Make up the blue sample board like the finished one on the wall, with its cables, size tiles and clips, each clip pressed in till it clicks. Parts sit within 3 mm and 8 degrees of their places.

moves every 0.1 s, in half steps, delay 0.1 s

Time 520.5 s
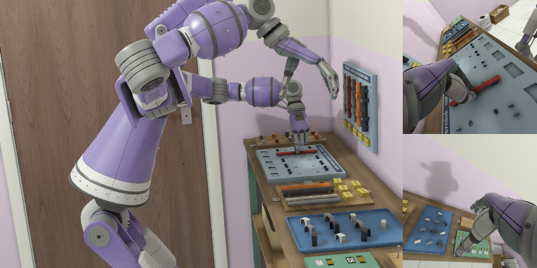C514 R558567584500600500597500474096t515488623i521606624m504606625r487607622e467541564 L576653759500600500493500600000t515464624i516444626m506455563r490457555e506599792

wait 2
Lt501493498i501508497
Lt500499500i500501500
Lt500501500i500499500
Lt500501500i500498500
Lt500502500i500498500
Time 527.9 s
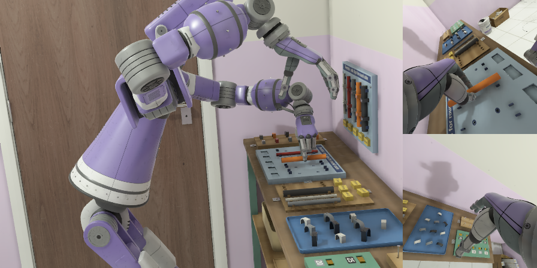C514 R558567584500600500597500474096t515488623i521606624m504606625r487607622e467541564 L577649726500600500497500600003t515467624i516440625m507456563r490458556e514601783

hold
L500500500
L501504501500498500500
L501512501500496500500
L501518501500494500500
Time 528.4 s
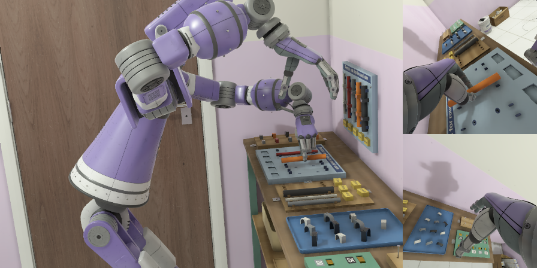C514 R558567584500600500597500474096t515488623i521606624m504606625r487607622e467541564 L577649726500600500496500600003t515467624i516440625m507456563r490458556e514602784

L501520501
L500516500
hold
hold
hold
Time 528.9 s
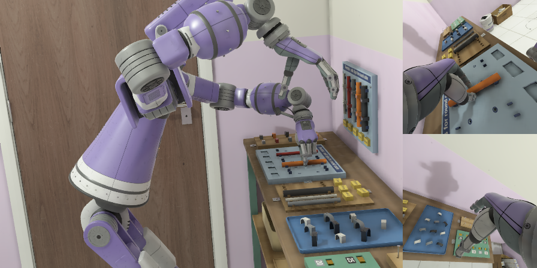C514 R558567584500600500597500474096t515488623i521606624m504606625r487607622e467541564 L577653726500600500493500600003t515467624i516440625m507456563r490458556e513603783

Lt501493498i501507498
Lt500499500i500501500
Lt500501500i500499500
Lt500502500i500498500
Lt500502500i500498500
Lt500502500i499497500
Lt500505500i499494500m500499503r500501504
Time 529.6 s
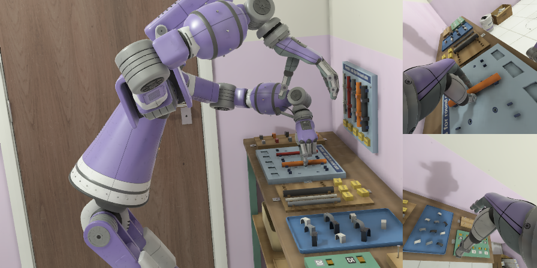C514 R558567584500600500597500474096t515488623i521606624m504606625r487607622e467541564 L577653726500600500493500600008t514470624i515436626m507456563r490458556e513603783

Li500495500m500501504r500502506
Lm499501508r500502506
Lm499500505r500501505
Lm500500503r500500504
Lm500500502
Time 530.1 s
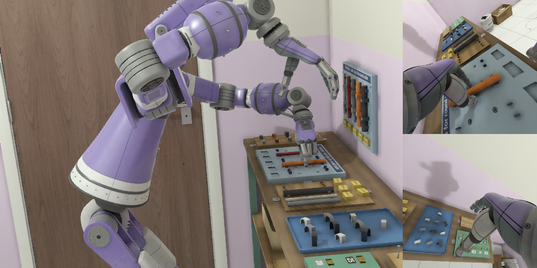C514 R558567584500600500597500474096t515488623i521606624m504606625r487607622e467541564 L577653726500600500493500600014t514474624i515432626m506456570r490460564e513603783

L500490500m500500502
L500474500m500500502
L499460484m500500502
L494458455m500500502
L493466428m500500502
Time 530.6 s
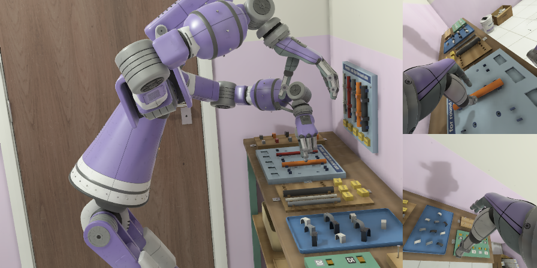C514 R558567584500600500597500474096t515488623i521606624m504606625r487607622e467541564 L577645722501600500493500600014t514474624i515432626m506457573r490460566e515601783

L490486411500502500500e528500466
L489498401e533504459
L489500401500502500500e533508453
L487500402e533510448
L489498398e531506443
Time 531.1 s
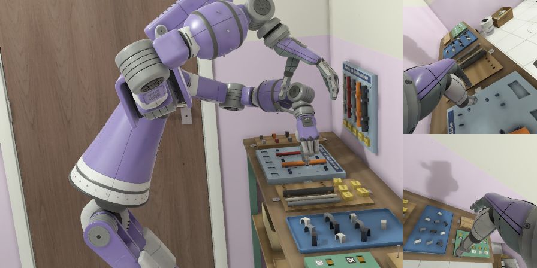C514 R558567584500600500597500474096t515488623i521606624m504606625r487607622e467541564 L574643696500600500495500600014t514474624i515432626m506457574r490460566e524602771

L487502400500502500500
L489500401
L489502401
L489504404499502499500
L490514422
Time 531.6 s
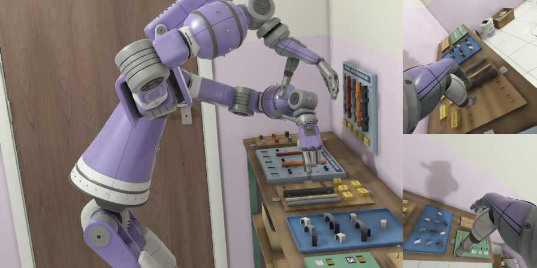C514 R558567584500600500597500474096t515488623i521606624m504606625r487607622e467541564 L570644666500600500497500600014t514474624i515432626m506457574r490460566e531604752

L494526460
L499526487
hold
hold
hold
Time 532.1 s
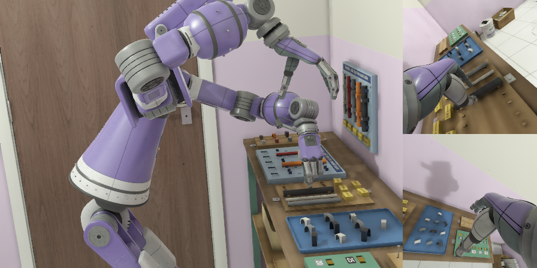C514 R558567584500600500597500474096t515488623i521606624m504606625r487607622e467541564 L570648663501600500497500600014t514474624i515432626m506457574r490460566e531606748

L500516500
L500530500
L500532500
L500526500
L500516500
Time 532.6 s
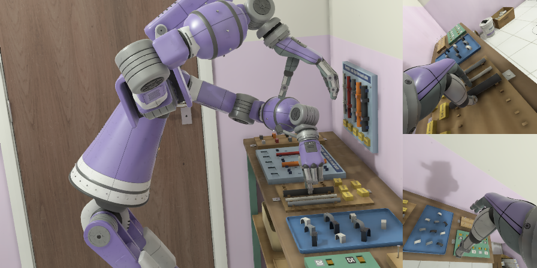C514 R558567584500600500597500474096t515488623i521606624m504606625r487607622e467541564 L570655663500600500497500600014t514474624i515432626m506457574r490460566e530609747

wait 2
Lt501497500i500503500
Lt501495500i500505500
Li500506500
Lt500496500i500506500
Lt500501500i500506500
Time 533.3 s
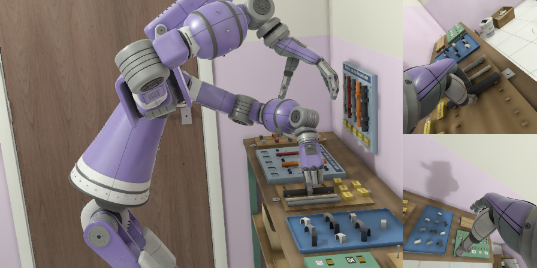C514 R558567584500600500597500474096t515488623i521606624m504606625r487607622e467541564 L570655663500600500497500600008t515471625i515437626m506457574r490460566e530609747

Li501506500
Lt500496499i500505499
Lt501488497i501508497m500500498r500500498
Lt501482495i502512495m500500497r500500497
Li502513495m500500497
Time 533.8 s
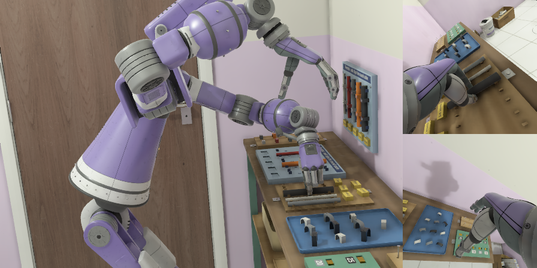C514 R558567584500600500597500474096t515488623i521606624m504606625r487607622e467541564 L570655663500600500497500600006t515470624i515440626m507457572r490460564e530609747

L500498500i502515495m500500497r500500497
L500482500m500500497r500500497e507486504
L501464501m500500497
L503448511t502485496m500500497r500499497
L503444525
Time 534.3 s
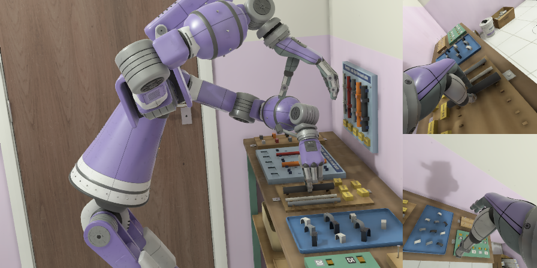C514 R558567584500600500597500474096t515488623i521606624m504606625r487607622e467541564 L570650663501600500497500600006t515469624i515440626m507456569r490459560e531606749

L508464557m500500497r500499497
L514484585
L515496598m500500497r500499498
L515500598
L515502598e476490558
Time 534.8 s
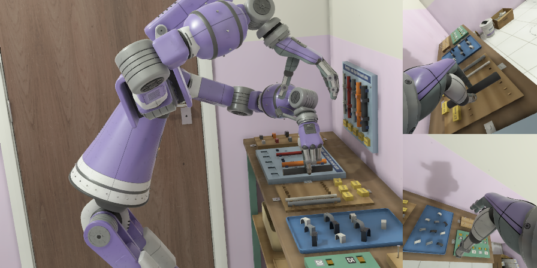C514 R558567584500600500597500474096t515488623i521606624m504606625r487607622e467541564 L573643683501600500497500600006t515469624i515440626m507456565r490458557e527604764

L515502598500500503500m500499498r500499499e477488554
L515502598e475490548
L514508585e477494537
L510520555
L504530524
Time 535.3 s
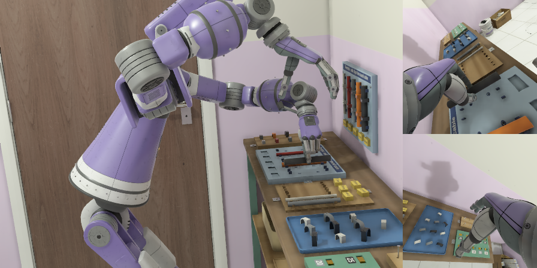C514 R558567584500600500597500474096t515488623i521606624m504606625r487607622e467541564 L577645708500600500497500600006t515469624i515440626m507455562r490457555e521602776

L503520506
hold
L500500500
hold
L500502500
L500508500
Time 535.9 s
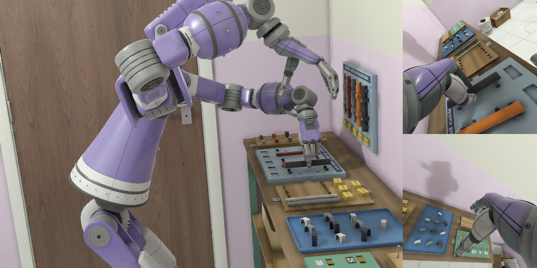C514 R558567584500600500597500474096t515488623i521606624m504606625r487607622e467541564 L578649710500600500497500600006t515469624i515440626m507455562r490457555e520603776

L500516500500498500500
L500518500
L500518500
hold
hold
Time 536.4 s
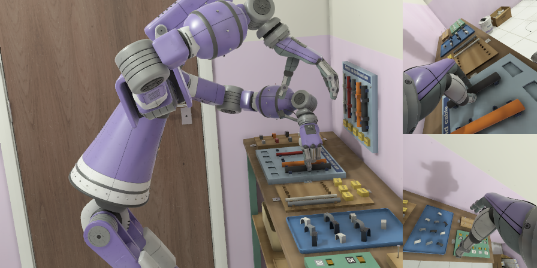C514 R558567584500600500597500474096t515488623i521606624m504606625r487607622e467541564 L578653710500600500496500600006t515469624i515440626m507455562r490457555e520605775

hold
L500500500t501492498i501508498
Lt500501500i500501500
Li500499500
Lt500501500i500498500
Lt500501500i500498500
Lt500502500i499497500
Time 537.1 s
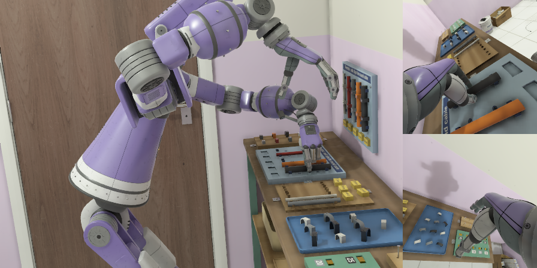C514 R558567584500600500597500474096t515488623i521606624m504606625r487607622e467541564 L578653710500600500496500600010t515472625i515438626m507455562r490457555e520605775

Lt500505500i499493500m500501504r500502504
Lt500504500i499492499r500503506
Lt500501500m500501508r500503507
Li500499500m500500504r500501506
L500490500r500500504
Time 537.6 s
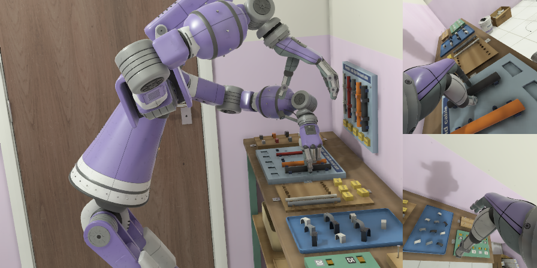C514 R558567584500600500597500474096t515488623i521606624m504606625r487607622e467541564 L578653710500600500496500600016t515475625i514430625m507457569r490460563e520605775

L500472500i500502500m499500502r500500503
L499460482
L494460449
L492468421i500501500m500500502
L490486408m500500502
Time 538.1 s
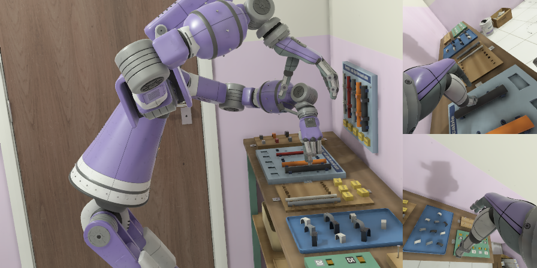C514 R558567584500600500597500474096t515488623i521606624m504606625r487607622e467541564 L576644700500600500496500600015t515474625i515431625m506457571r490460566e523602771

L489496398m500500502e531500446
L489500395m500500502
L489500398m500499502
L489500395
L490500397
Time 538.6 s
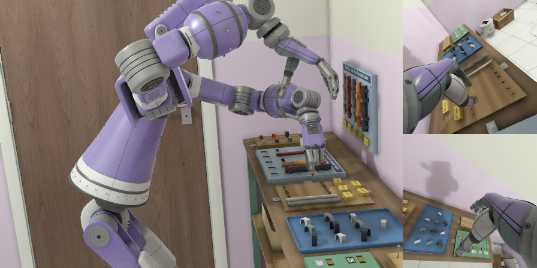C514 R558567584500600500597500474096t515488623i521606624m504606625r487607622e467541564 L573643668499600500496500600015t515474625i515432625m506457574r490460566e531603754

L489500395499502499500
L487502400
L487504400e511490418
L492514421e507492434
L496526456e497506460
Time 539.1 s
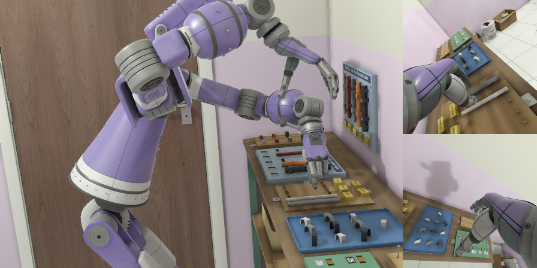C514 R558567584500600500597500474096t515488623i521606624m504606625r487607622e467541564 L570646644500600500497500600015t515474625i515432625m506456574r490460566e535602732

L497528483e494514483
hold
hold
L501500501
hold
L501508501t500497499i500503499
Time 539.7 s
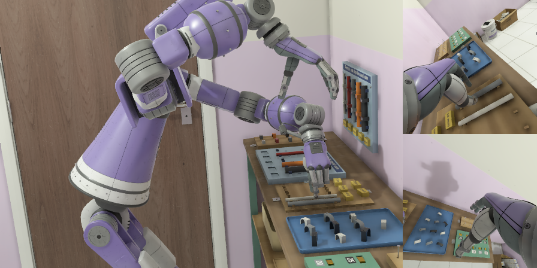C514 R558567584500600500597500474096t515488623i521606624m504606625r487607622e467541564 L570649642500600500497500600015t515474625i515432625m506456574r490460566e534604730

L500522500t501492498i501507498m500500499r500500499
L500530500t500498500i500502500m499500500r500500501
L500530500t501495499i501505499m500500499r500500499
L500522500t500492498i501509498m500500497r500500497
L500512500t500502501i500499501m500500501r500500501
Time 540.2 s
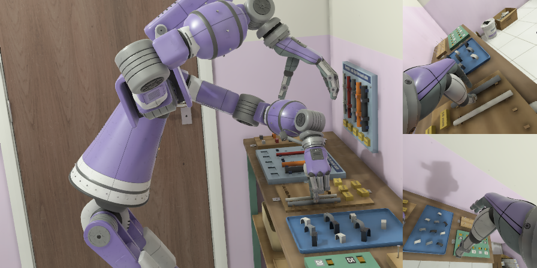C514 R558567584500600500597500474096t515488623i521606624m504606625r487607622e467541564 L570655643500600500497500600004t516467623i516439624m506457573r490460565e533607729

Lr500500501
Lt500507502i499493502m500500502r500500502
Lt499503500
Lt500494500i500505500
hold
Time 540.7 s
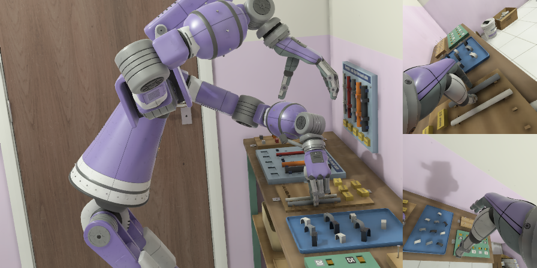C514 R558567584500600500597500474096t515488623i521606624m504606625r487607622e467541564 L570655643500600500497500600011t515472624i515435626m506457574r490460566e533607729

Lt500494500i500506500
Lt500500499i501506500
Lt500501500i501506500
Li501507500
Lt500493499i500505498
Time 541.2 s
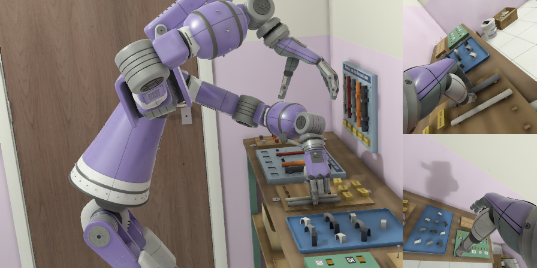C514 R558567584500600500597500474096t515488623i521606624m504606625r487607622e467541564 L570655642500600499497501600004t515469625i516443627m506457574r490460566e533607729

Lt501487496i501509496m500500497r500499498
Lt501482494i502513494r500500497
Lt502484495m500500497
L500490500i503515494m500500497r500500497
L500472500m500500497r500500497
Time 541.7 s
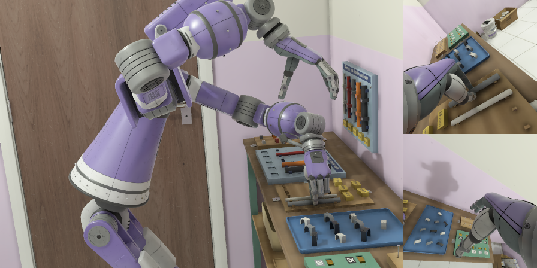C514 R558567584500600500597500474096t515488623i521606624m504606625r487607622e467541564 L570655643500600500497500600001t515466624i516443626m506456571r490460563e533607729

L500452508m500500497
L503442525i502514495m500500497r500499497
L504452552
L506478582m500500497r500499497
L507496600e490498586
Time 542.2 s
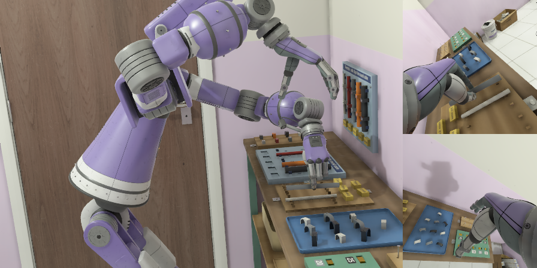C514 R558567584500600500597500474096t515488623i521606624m504606625r487607622e467541564 L571644651500600499497501600001t515466624i517443626m506456567r490459559e534603740

L507500609501500501500t502485495m500500497r500499498
L506500605
L506502607
L506500607m500499499r500499499
L506500607
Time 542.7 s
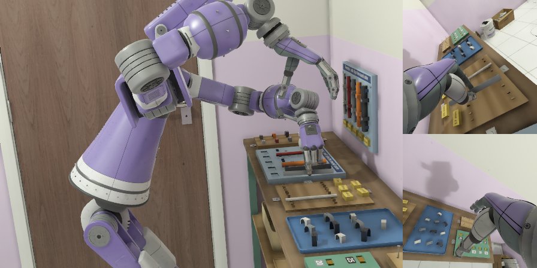C514 R558567584500600500597500474096t515488623i521606624m504606625r487607622e467541564 L573643683500600500497500600001t515466624i517443626m506456563r490457556e528603763

L506500607
L507500606e467488561
L507500606e467484558
L507500606
L507500606
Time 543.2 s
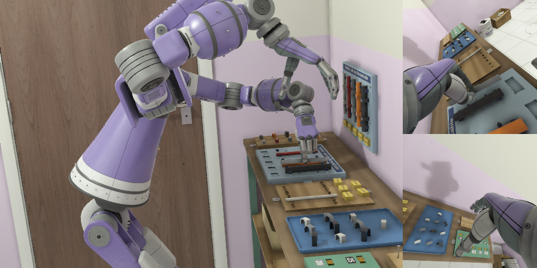C514 R558567584500600500597500474096t515488623i521606624m504606625r487607622e467541564 L574643713500600500497500600002t515466624i517443626m506455563r490457556e518601780

L507500606
L507502603
L507504603
L504514583
L503528545
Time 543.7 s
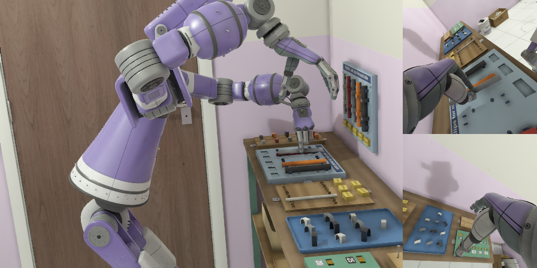C514 R558567584500600500597500474096t515488623i521606624m504606625r487607622e467541564 L576644739500600500497500600002t515466624i517443626m506455563r490457556e510599788

L501528518t503485495e497502503
L500514503
hold
hold
hold
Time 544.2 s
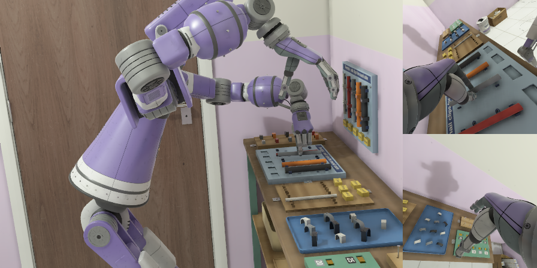C514 R558567584500600500597500474096t515488623i521606624m504606625r487607622e467541564 L576648743500600500497500600002t516466624i517443626m506455563r490457556e510599789

L503508500500496500500
L504516501500494500500
L503520500500496500500
L500520500500498500500
L500512500
